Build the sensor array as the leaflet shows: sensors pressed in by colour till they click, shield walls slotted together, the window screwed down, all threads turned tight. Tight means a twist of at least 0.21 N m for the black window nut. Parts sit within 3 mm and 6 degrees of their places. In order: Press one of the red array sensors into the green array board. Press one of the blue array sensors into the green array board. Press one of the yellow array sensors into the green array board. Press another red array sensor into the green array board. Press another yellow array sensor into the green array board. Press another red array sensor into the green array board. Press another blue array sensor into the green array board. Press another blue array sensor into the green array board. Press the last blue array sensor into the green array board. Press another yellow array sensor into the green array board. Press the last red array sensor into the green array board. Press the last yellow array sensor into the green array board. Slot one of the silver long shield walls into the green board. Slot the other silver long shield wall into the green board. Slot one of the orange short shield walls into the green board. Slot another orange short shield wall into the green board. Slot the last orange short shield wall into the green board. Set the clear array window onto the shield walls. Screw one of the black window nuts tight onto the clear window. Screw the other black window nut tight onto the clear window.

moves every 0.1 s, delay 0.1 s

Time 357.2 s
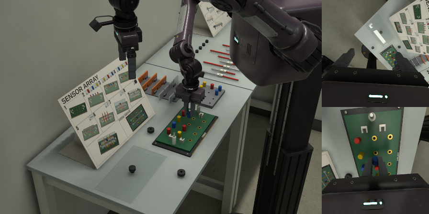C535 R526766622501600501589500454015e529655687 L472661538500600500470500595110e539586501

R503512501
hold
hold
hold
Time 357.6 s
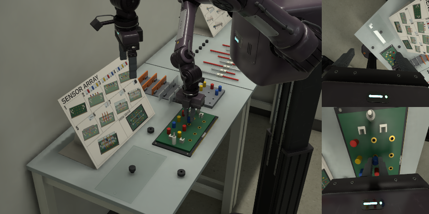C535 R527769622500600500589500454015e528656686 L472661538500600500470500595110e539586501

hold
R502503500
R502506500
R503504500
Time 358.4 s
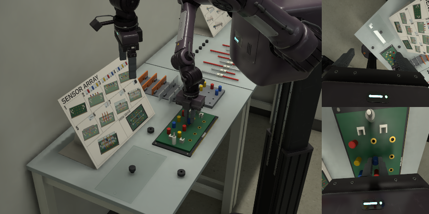C535 R527771622500600500589500454015e528657685 L472661538500600500470500595110e539586501

R501501501
R502501501
R502501499
R501501499
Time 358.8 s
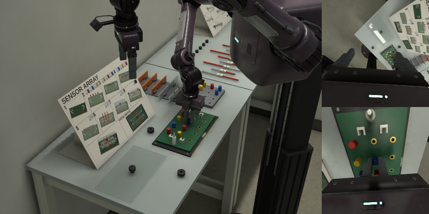C535 R527772622500600500589500454015e528658685 L472661538500600500470500595110e539586501

hold
hold
R501502499
R501505499
R501507499
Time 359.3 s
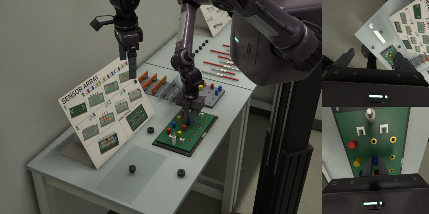C535 R527772622500600501589500454015e528658685 L472661538500600500470500595110e539586501

R501508499
R501509500
R501508500
R501505500
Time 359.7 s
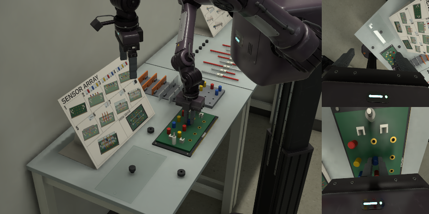C535 R527772622500600500589500455015e528658685 L473661538500600500470500595110e539586501

R501501500
R501500500
hold
hold
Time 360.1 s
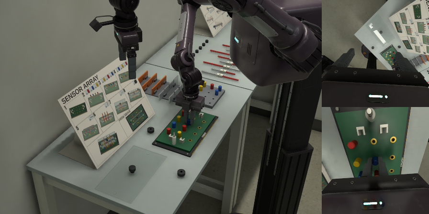C535 R527772622500600500589500454015e528658685 L472661538500600500470500595110e539586501

hold
R501500499500500500516
hold
hold
hold
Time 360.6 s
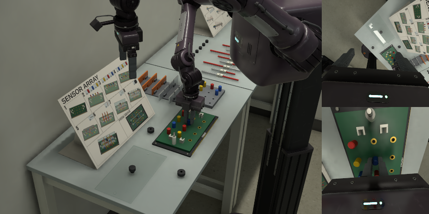C535 R527772622500600500589500454015e528658685 L472661538500600500470500595110e539586501

hold
R502499500
R502497500
R502489500
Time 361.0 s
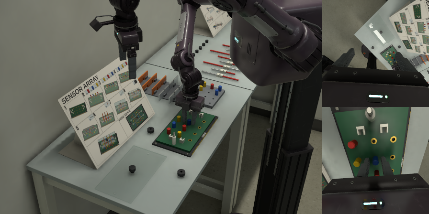C535 R527772622500600500589500454031e528658685 L472661538500600500470500595110e539586501

R502479501
R507470509500496500500
R512468518500491500500
R519479530500487500500
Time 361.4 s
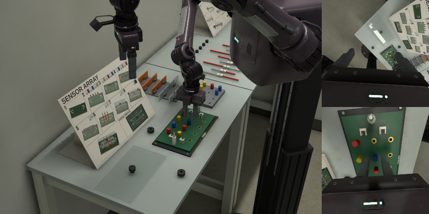C535 R529762625500600500591500458031e532647690 L472661538500600500470500595110e539586501

R525491539500483500500
R527497542500481500500
R527499542500481501500
R527500542500481501500
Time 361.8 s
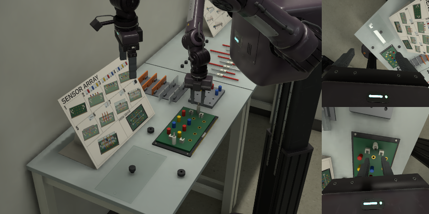C535 R539758642500600500598500483031e540629694 L472661539500600500470500595110e539586501

R526500542500481500500
R526500542500481500500
R527499542500481500500e506483498
R527499542500481500500
